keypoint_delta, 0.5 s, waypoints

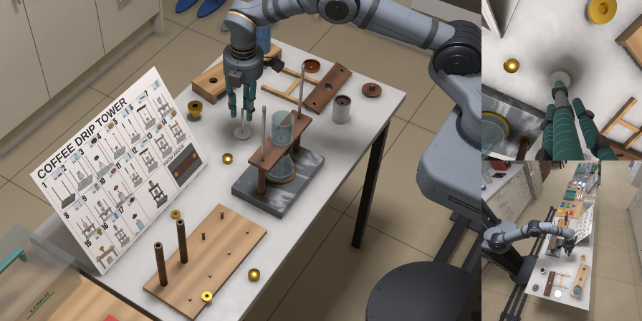R 7 1279 1321, 0 100 0, -66 0 75, 34. Base. Camera 1369, 0 74 67, 100 0 0

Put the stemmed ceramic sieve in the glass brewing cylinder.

R500508500482501521518501479 B500500500
